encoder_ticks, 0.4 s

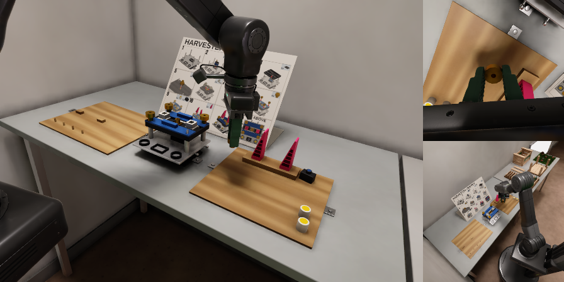R joints 37 44 82 0 54 -149, 442 -372 106, 0 -1 -100, 93 38 0, 24. Torso joints 485. Base. Camera -116 -477 399, 85 24 -47, 31 -95 7
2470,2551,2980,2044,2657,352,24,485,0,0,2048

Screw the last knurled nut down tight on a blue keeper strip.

2373,2481,3068,2049,2642,205,0,485,0,0,2048
